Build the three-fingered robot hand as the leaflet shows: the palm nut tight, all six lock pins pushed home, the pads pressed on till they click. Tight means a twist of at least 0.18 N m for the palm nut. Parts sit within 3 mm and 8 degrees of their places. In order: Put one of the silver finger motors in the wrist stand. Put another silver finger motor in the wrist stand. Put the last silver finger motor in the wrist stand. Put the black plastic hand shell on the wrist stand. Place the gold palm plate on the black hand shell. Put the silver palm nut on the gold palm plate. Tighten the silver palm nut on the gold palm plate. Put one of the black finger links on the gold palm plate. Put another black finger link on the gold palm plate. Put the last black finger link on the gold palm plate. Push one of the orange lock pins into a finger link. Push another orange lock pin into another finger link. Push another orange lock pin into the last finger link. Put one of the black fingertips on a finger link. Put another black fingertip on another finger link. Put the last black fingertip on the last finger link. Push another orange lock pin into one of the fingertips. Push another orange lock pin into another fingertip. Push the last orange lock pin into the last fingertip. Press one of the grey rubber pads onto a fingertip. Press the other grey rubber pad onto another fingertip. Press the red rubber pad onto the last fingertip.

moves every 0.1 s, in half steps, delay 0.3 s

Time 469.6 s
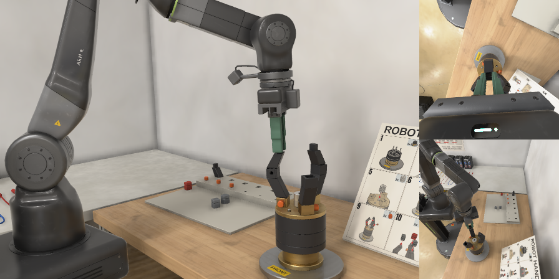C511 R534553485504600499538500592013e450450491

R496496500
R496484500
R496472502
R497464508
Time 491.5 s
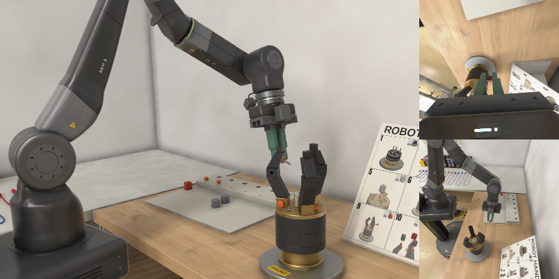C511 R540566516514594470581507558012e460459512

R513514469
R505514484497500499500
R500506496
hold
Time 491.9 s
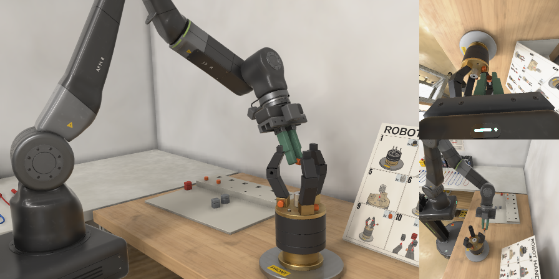C511 R546565500525588461579504561012e461458507

hold
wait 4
R501494497
R503490496
R505492493
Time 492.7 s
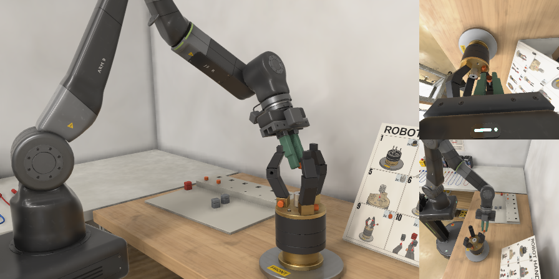C511 R547566500526588460579505561012e462458507

R506496490499500498500
R503500489
R503498492
R502498495
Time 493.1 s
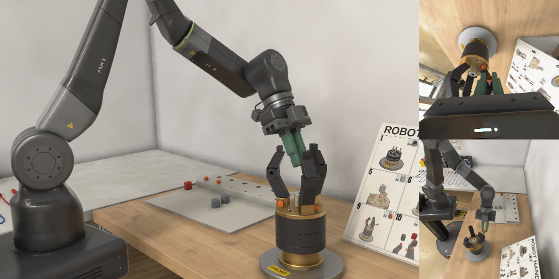C511 R548565498526588460579505561012e462458506

hold
hold
hold
hold
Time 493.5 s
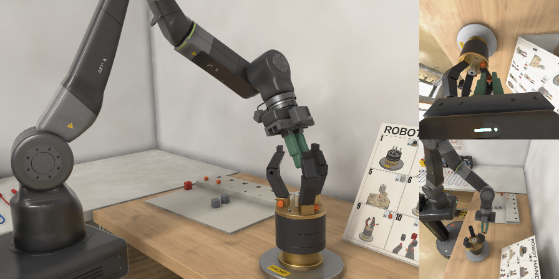C511 R549565497526588460579505561012e463458506

hold
R496498500
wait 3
R502498495503500501500
R506498490504500503500
R508498485505502504500
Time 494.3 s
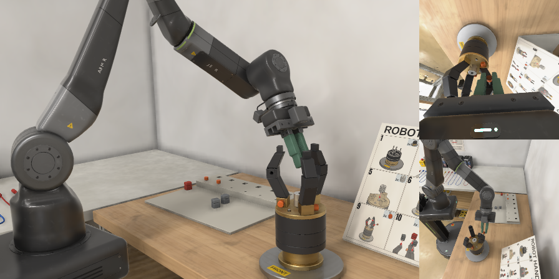C511 R549565497526588460579504561012e462458506

R508496485504502503500
R507496487503500501500
R504498491503500501500
R502498495
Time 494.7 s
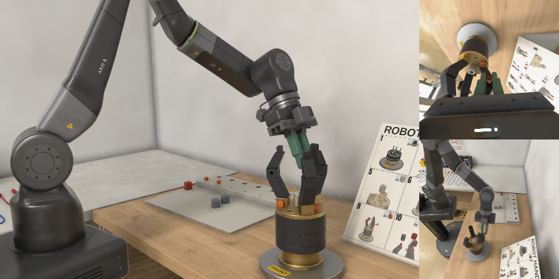C511 R550565495524589462579505561012e464459505

hold
hold
R498498496500500500510
hold
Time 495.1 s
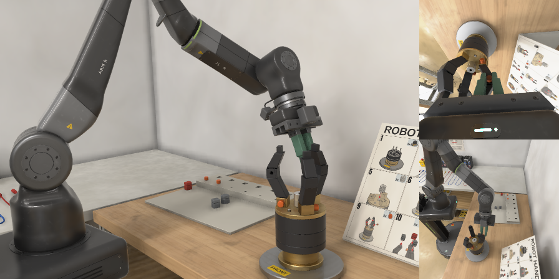C511 R552565494523590463579504561012e465459504

hold
hold
hold
hold
R496494505
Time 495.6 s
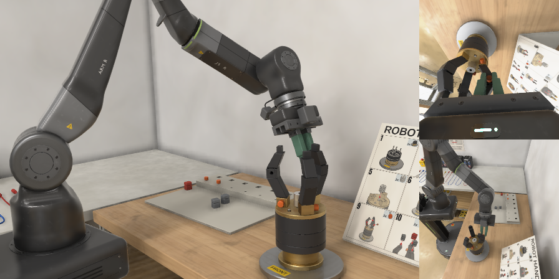C511 R552565493523590464579505561023e465459504

R490482512
R482472523
R476470532
R469482554507500505500
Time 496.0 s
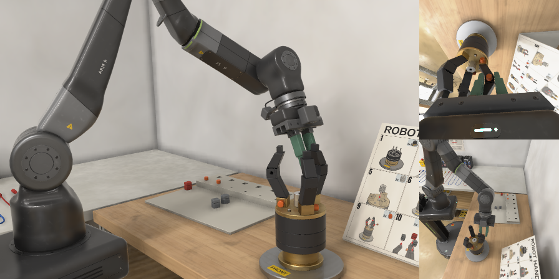C511 R552565494523590463579505561023e464459504

R463498577516502510500
R458516598523502515500
R454530611528504519500
R452538617532504522500
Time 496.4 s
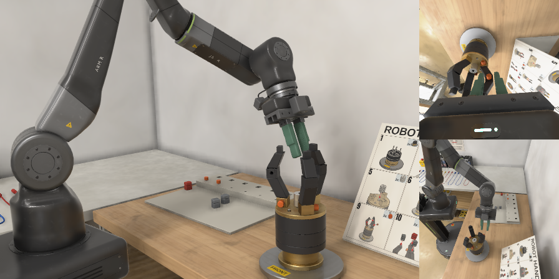C511 R547560503520592467579504561022e459456507

R452538617536504522500
R450538618539504523500
R451538619540504525500
R451538619540504525500
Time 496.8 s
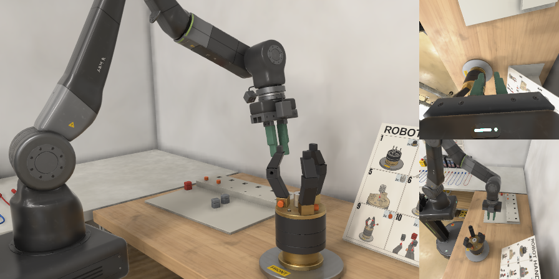C511 R537567528506599487580503559022e460458513

R453538618540504525500
R452536617542506526500
R453534618542506526500
R453532618541506524500
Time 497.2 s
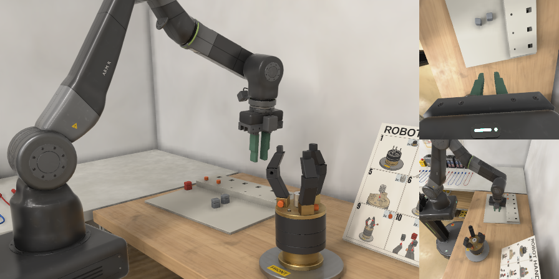C511 R526575554489598515582501557022e464463519

R455532618539506523500
R454532616538508521500
R455534615537508519500
R458534611534508518500
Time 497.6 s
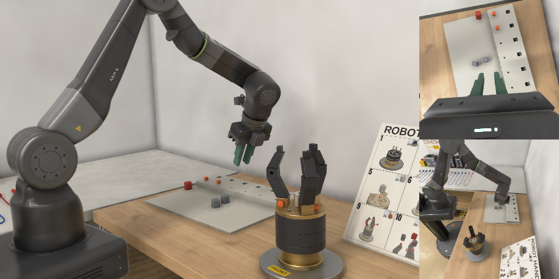C511 R518582576474588540584500554022e468468525

R461534608531508518500
R467536593525508514500
R473536570519506511500
R481532546512504505500
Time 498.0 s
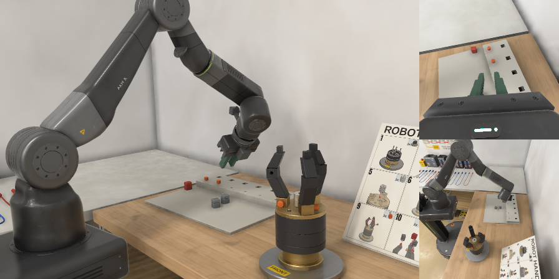C511 R508589601465570562587500550022e474478534

R491528522
R496518506
R498508501501502502500
hold
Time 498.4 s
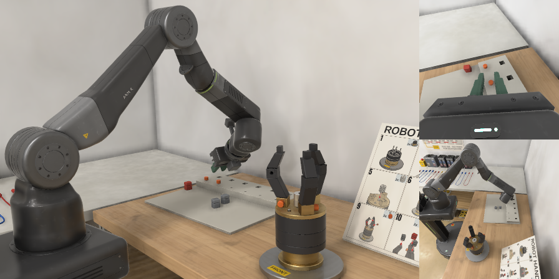C511 R502598618462558572589500546022e477489543

R499500498500500500500
hold
hold
R499498498
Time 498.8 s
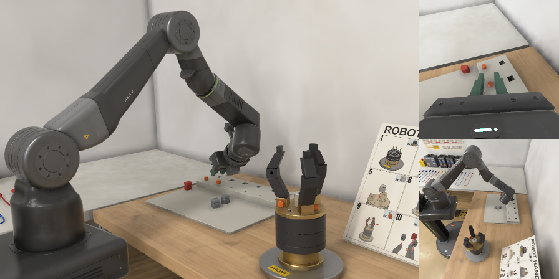C511 R502600619463557573589500546022e478489544

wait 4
R499500498
hold
R499498498
hold
R499498498
R499502498
R500512496
R502522495
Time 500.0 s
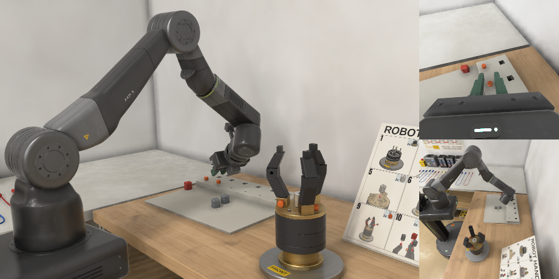C511 R502600619463557573589500546022e478489544

R500524496
R499520498
R499512498
hold
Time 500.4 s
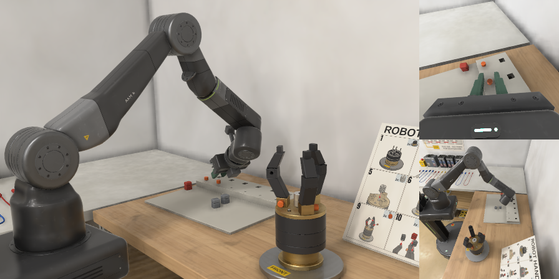C511 R502603618462557573589500546022e480492544

hold
hold
R497498499500500500477
hold
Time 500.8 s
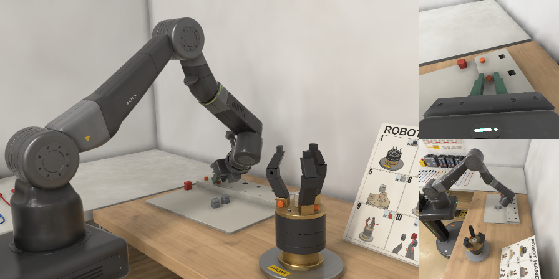C511 R502605618463557573589500546022e480493545

hold
hold
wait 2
R500492500
R500482500
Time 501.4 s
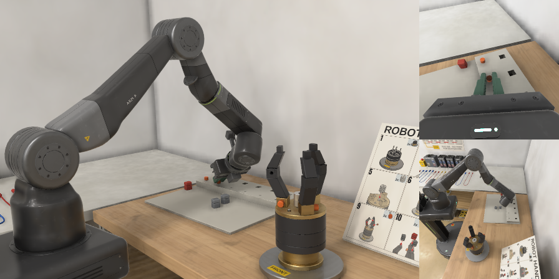C511 R502605618462557573589500546012e480493545

R497470499
R497460499
R495458494501500497500
R489462483503498496500
R478472466504496491500
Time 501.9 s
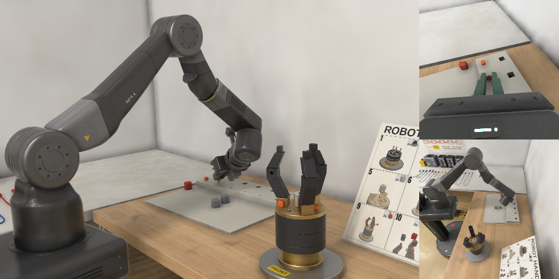C511 R502602618462557573589500546012e479491544

R466488446506492481500
R458500427508488471500
R458506414510484463500
R466504403509482457500
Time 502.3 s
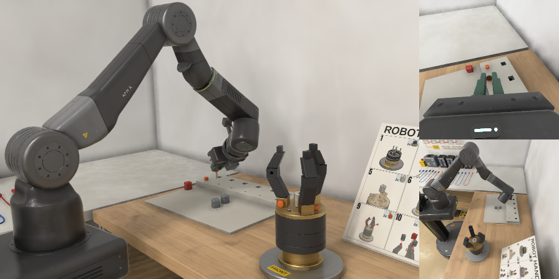C511 R500594614464557573588496547012e475484540

R477494393510480454500
R489484387510476450500
R503476384508474444500
R510470383505472444500
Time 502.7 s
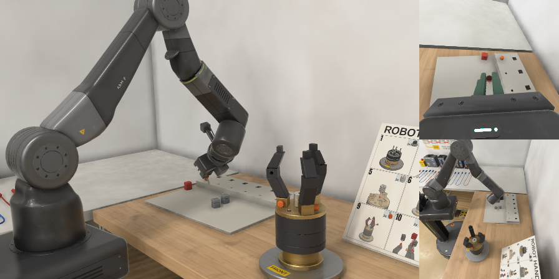C511 R491595593473561574576466555012e472472528

R514466383504470442500
R517466384501470441500
R519466383497468441500
R519466383495466442500
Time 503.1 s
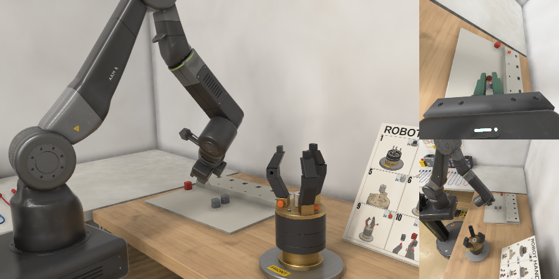C511 R492590568485565574544437564012e467462511

R517466384492466441500
R517466384491466442500
R519466383487466444500
R519466383486464446500
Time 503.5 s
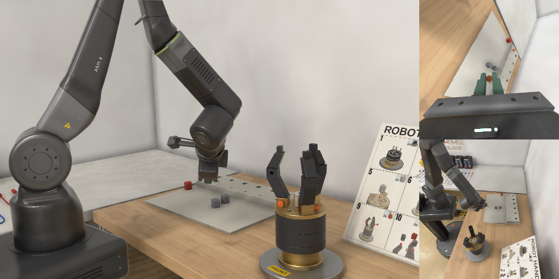C511 R496583545496569572503428569012e461456499

R519466383483464450500
R519466383482466451500
R520466382481466454500
R523466383479466459500
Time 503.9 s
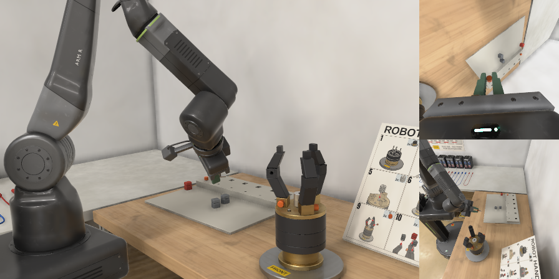C511 R500576520508574567456442569012e450450487

R531468385478466462500
R540470399478470466500
R548476417482476473500
R556482438485480479500
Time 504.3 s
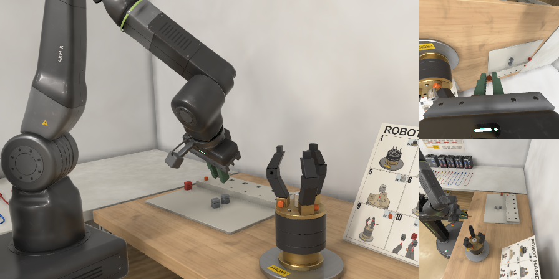C511 R505568491519578559421476557012e441447478

R562488455486482482500
R557498475491486487500
R546508494494492492500
R533516508
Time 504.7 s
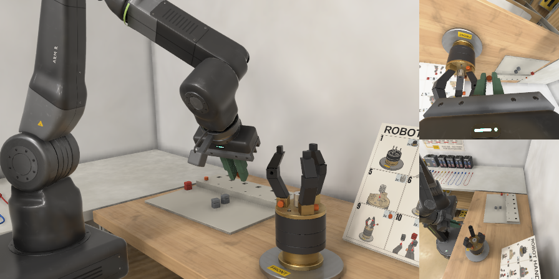C511 R514563475524581554410496544012e443448475

R517516516499500498500
R506512512
hold
hold
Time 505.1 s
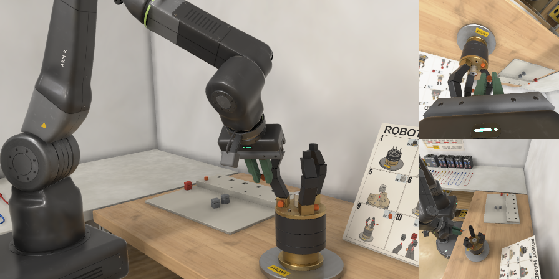C511 R525566473525582552407504538012e451451473

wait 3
R497500504
hold
hold
R499498503
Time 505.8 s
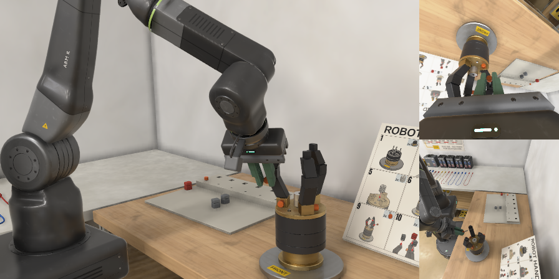C511 R526567474525582552408505538012e452452474

hold
hold
hold
hold
hold
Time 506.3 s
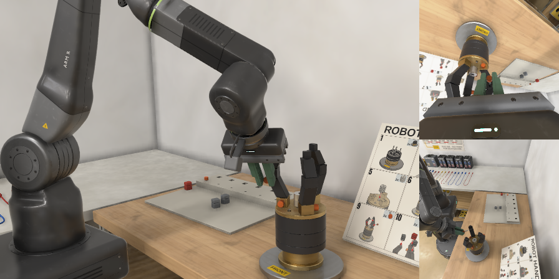C511 R526567475525582552408505538012e452451474

R499494503
R500490504
R500492509
R502496513
R503498514
R504498512
hold
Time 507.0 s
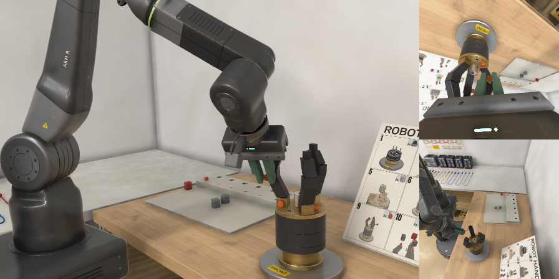C511 R526565476525582552408505538012e451451474

hold
hold
R502498508497500499500
R503498514496500500500
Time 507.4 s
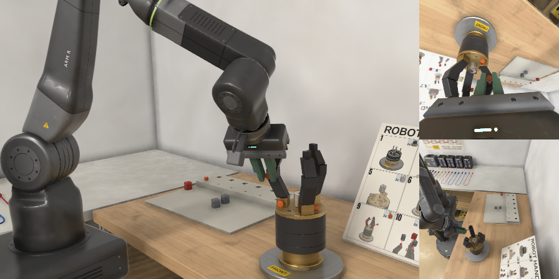C511 R527565478525582552408505538012e451451475

R505498518496500502500
R504500516496502502500
R504500516496500502500
R502498513
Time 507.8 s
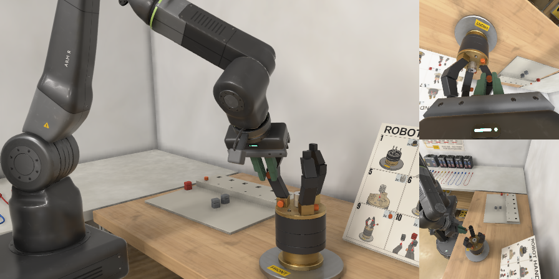C511 R528565479525583550408505538012e451451476

R501498506
hold
hold
R501498506500500500510
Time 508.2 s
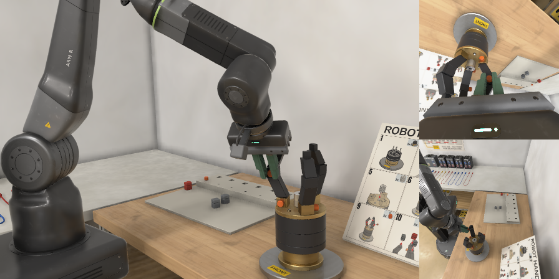C511 R529565482524584548408505538012e451451478

hold
hold
hold
R499500503
hold
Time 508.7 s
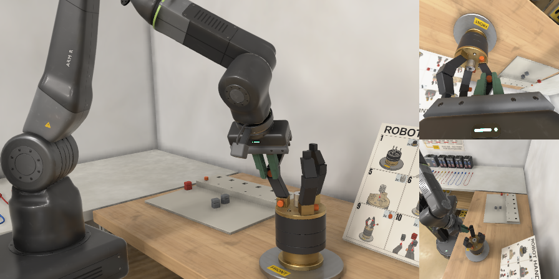C511 R529565482524585548408504538016e451451478

R496494497
R492484488
R486476482499502498500
R480470479
